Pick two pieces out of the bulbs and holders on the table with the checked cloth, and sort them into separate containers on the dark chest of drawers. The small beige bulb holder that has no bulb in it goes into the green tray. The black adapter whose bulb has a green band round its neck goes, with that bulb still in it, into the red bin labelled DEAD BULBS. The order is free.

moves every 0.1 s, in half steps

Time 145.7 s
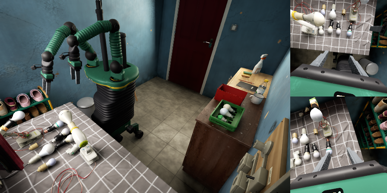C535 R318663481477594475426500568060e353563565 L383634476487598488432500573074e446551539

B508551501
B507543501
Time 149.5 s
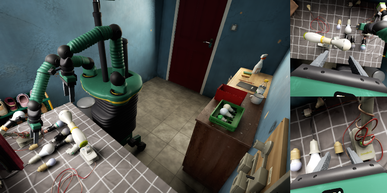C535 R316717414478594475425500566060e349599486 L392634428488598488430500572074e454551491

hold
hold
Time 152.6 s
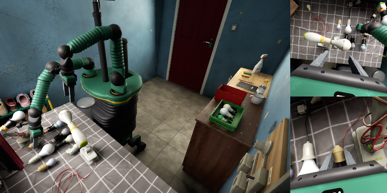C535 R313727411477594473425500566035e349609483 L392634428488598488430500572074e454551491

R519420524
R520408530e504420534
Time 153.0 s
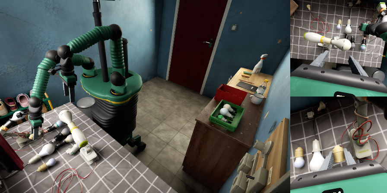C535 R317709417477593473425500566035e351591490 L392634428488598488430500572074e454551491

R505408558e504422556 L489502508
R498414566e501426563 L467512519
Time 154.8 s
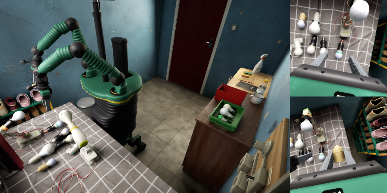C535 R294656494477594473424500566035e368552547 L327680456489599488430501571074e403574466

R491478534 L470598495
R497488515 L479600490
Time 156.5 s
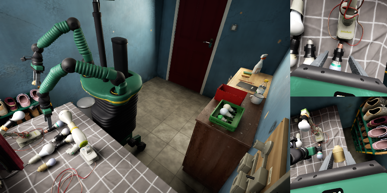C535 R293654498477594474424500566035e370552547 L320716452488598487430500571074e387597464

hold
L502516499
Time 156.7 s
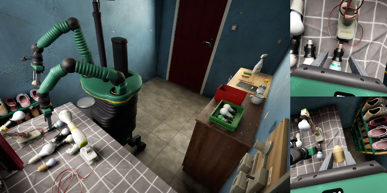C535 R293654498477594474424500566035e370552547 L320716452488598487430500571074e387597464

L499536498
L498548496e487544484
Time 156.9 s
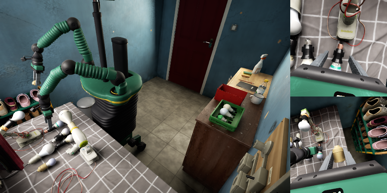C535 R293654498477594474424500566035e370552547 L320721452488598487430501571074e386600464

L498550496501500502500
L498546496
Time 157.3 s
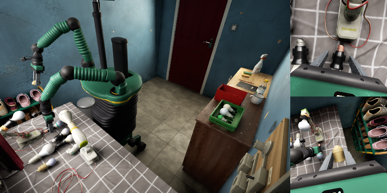C535 R293654498477594474424500566035e370552547 L319731451488599488430500571074e384608462

L499520498e496526488
L502510499
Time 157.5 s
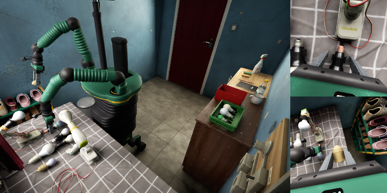C535 R293654498477594474424500566035e369552547 L318733451488599488430500571074e383611460

hold
hold
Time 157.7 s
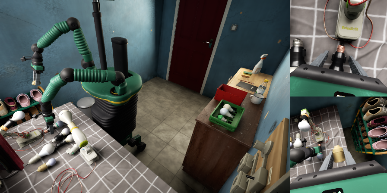C535 R293654498477594474424500566035e370552547 L318733451488598488430500571074e383611460

hold
L502496499500500500460
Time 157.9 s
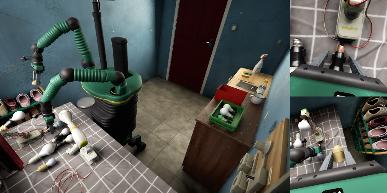C535 R293654498477594474424500566035e370552547 L318733451487598488430500571074e383611460

L502496499500500500460
L503498501500500500460
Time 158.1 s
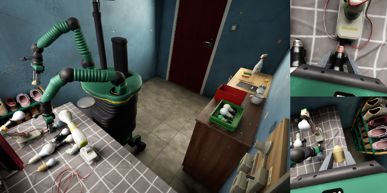C535 R293654498477594474424500566035e370552547 L318733451488598488430500571047e383611460

L503498501500500500460
L503498501500500500490
L503498501500500500490
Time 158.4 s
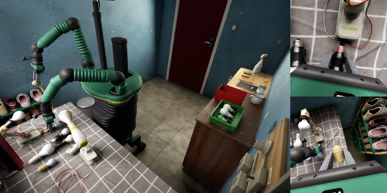C535 R293654498477594474424500566035e370552547 L318733451488598488430500571044e383611460

L503494501500500500490
L505476504
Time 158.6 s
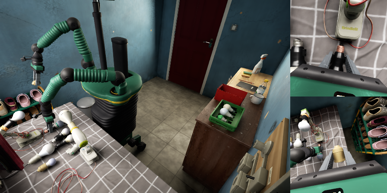C535 R293654498477594474424500566035e370552547 L319733451488599488430500571044e383611461

L507454505
L511432508
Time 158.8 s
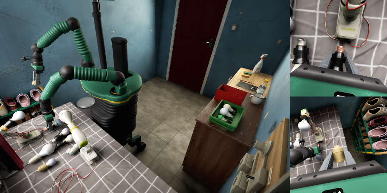C535 R292654498477594474424500566035e369552547 L319727452487598488430500571044e384607461

L512418510
L514404513
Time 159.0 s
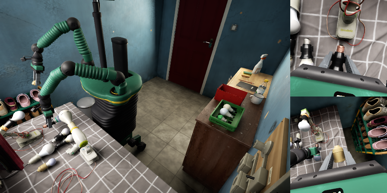C535 R293654498477594474424500566035e369552547 L320718453487598488430500571044e387600461

L515394512
L517388511
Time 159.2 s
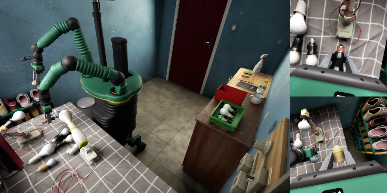C535 R293654498477594474424500566035e369552547 L321707454487598487430500571044e390592462

L518388513e542438498
L520390512
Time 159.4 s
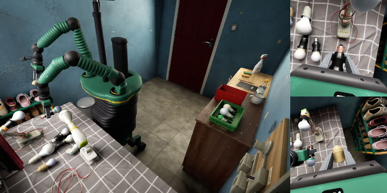C535 R293654498477594474424500566035e369552547 L323695456487598487430500571044e395585463

L525392509
L531392508
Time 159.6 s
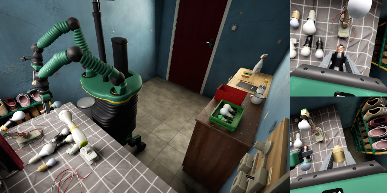C535 R293654498477594474424500566035e369552547 L326684457487598487430500571044e401578463

L540394504
L550398501502496499500
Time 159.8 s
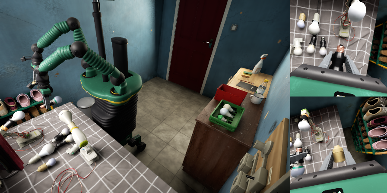C535 R293654498477594474424500566035e369552547 L330673457487598487430500571044e407571465

L559402496502494499500
L566406493501494497500
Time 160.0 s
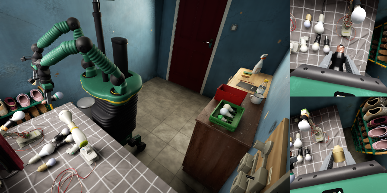C535 R293654498477594474424500566035e369552547 L336663457487598487428499569044e415565467

L570414491501494497500
L570424491501494497500
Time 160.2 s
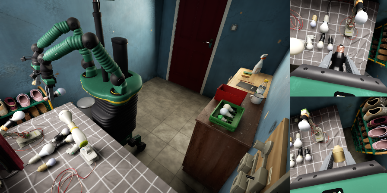C535 R293654498477594474424500566035e369552547 L343654456487598487427499568044e423560470

L565434491501494497500
L554446490501494497500
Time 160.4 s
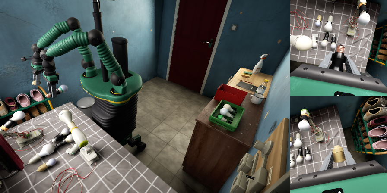C535 R293654498477594474424500566035e369552547 L350648455488598487425500566044e430556473

L541460492
L525478496500498500500
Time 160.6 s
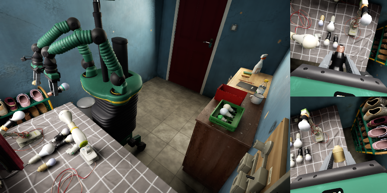C535 R293654498477594474424500566035e369552547 L353645454488598487424500566044e434555476

hold
hold
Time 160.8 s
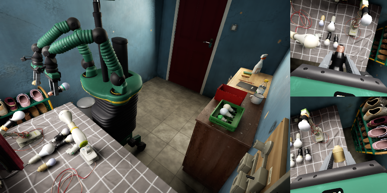C535 R293654498477594474424500566035e369552547 L354644454488598487424500565044e435554476

hold
L503496501
hold
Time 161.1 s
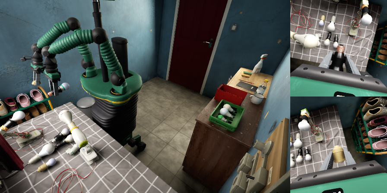C535 R293654498477594474424500566035e369552547 L353645454488598487424500565044e435554476

B496502506
B490506515
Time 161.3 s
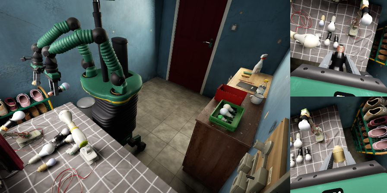C535 R293654497478594474424500565035e370552547 L354645454489598487424500565044e436554477

R507494501500500500500 L507496501500500500500 B483510526
R512492501 B476514536
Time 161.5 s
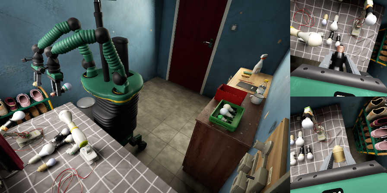C535 R298654494479594473422501562035e373552547 L360645453490599486421500562044e442554478

B469517546
B463520555
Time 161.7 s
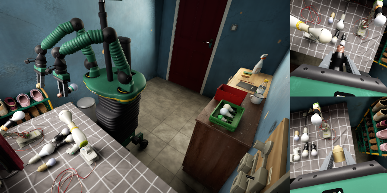C535 R308654487481594471418501557035e380552545 L374645451490599486417500556044e453554482

B457522562
B453523568
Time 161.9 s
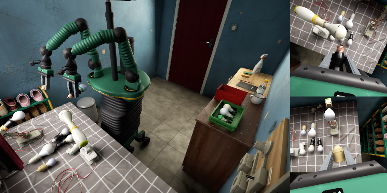C535 R323654480484594470413500548035e388552545 L392645449492599485412500548044e468554489

B450525573
B448526576
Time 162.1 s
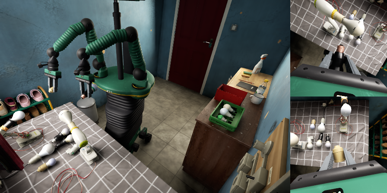C535 R341654474487594468408500538035e398552545 L412645451493599484408500538044e483554498

B446526578
B446526578
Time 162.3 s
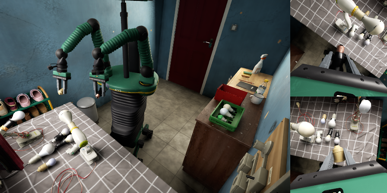C535 R361654469491594467404500527035e408552546 L434645455495599484404500527044e499554510

B448526576
B450525573
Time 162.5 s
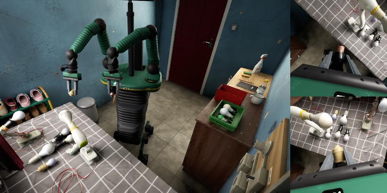C535 R381654467495594466401500516035e419552549 L456644462497598483401500515044e513554524

B453524569
B457522563
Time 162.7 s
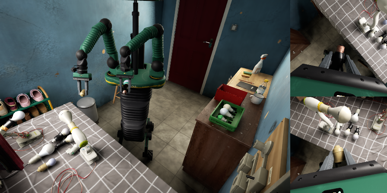C535 R399654467498594466400500505035e428552553 L474644470499598483400499505044e524554538

B462520555
B468517547
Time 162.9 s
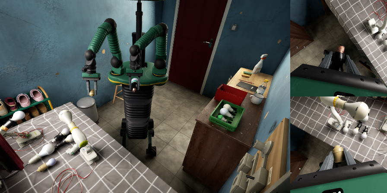C535 R414654468501594466400500496035e435552556 L488644478500598483400499496044e532554550

B475513538
B482510527
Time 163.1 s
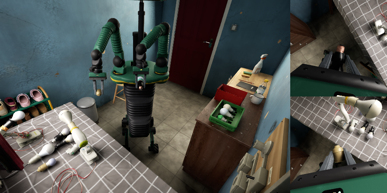C535 R424653470503594466400500490035e439552559 L498644484501598482401499490044e537554558

B489506516
B496503507
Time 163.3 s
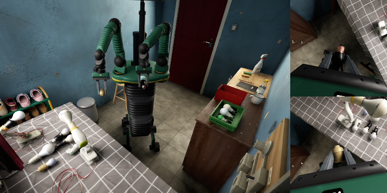C535 R428654471504594466401500487035e441552560 L502644487502598483401500487044e539555562

B502506508
B506515517
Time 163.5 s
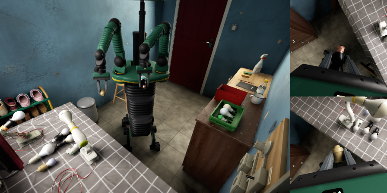C535 R430654470505594466401501486035e443552560 L503644487503598483401500486044e540555563

B509524529
B512534540
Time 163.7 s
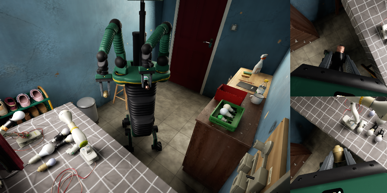C535 R438655466508594466402502482035e450552557 L510644486504598483402501482044e547554564

B515542550
L516496505 B517549558
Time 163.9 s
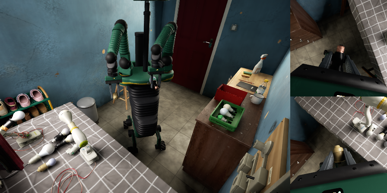C535 R459654460510594467403501474035e462552552 L529644486505598483403500474044e558554567

B518555566
B519559571
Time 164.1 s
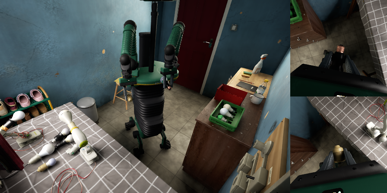C535 R486654455512594468406500465035e479552547 L554644488506599484406500465044e573554571

B520561574
B520563576
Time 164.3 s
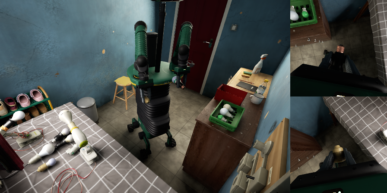C535 R515654453516594470411500455035e498552543 L579644493508599485411500454044e589554578

B520563576
B520560573
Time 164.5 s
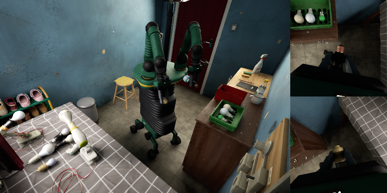C535 R546654454519594472417500444035e518552541 L605645501509599486417500444044e604554586

B519556568
B517551562
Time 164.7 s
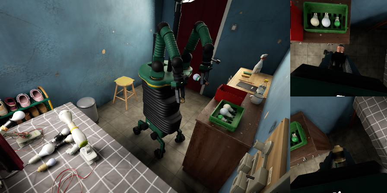C535 R574654458522594474423500436035e537552541 L628645511511599487423500436044e618554595

B515545554
B513537545
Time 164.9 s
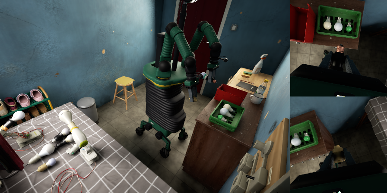C535 R596654464524594476429500430035e552552543 L645645521512599488429499429044e627554604

B510528534
B506519523
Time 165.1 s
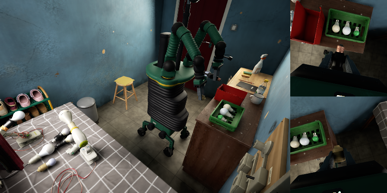C535 R610654469525594477433499426035e561552545 L656644529512599488433499426044e633554610

B503509511
hold
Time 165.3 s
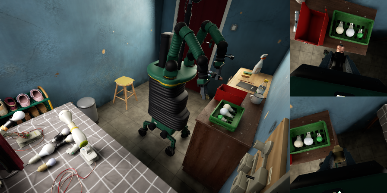C535 R615654471526594477435500424035e564552546 L659644532512599488435499424044e636555612

hold
hold
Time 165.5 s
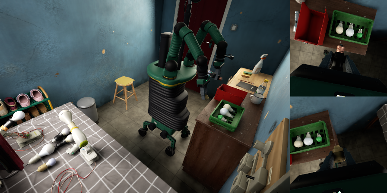C535 R614654470526594478435500424035e564552546 L658644530513598489435500424044e636555612

hold
hold
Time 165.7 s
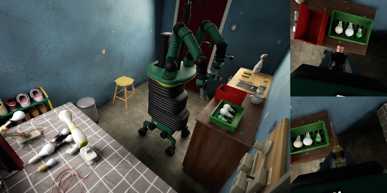C535 R613654469526594478434501425035e564552546 L657644530513598489435500424044e635554612

hold
hold
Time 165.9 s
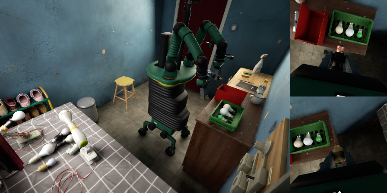C535 R614654470526594478434500424035e564552546 L658644530513598489435500424044e636554612

hold
hold
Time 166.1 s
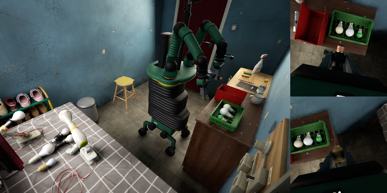C535 R614654470526594478434500424035e564552546 L658644530513598489435500424044e636554612

R523506501 L523504509
R550514501 L551512516
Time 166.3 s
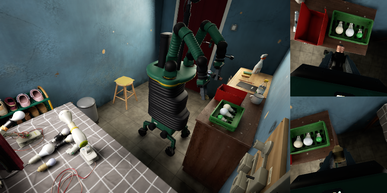C535 R615655469526594478434500424035e565552545 L659645531513598489435500424044e636555612

R574522500 L574520520
R585524499 L586524523500502500500
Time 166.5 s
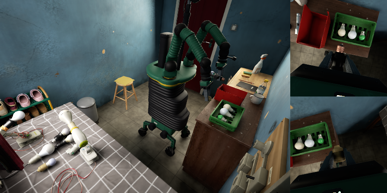C535 R623657469526594478434500424035e566553539 L667647533513599489435500424044e638555612

R593528501 L593526526
R597528499 L593526528
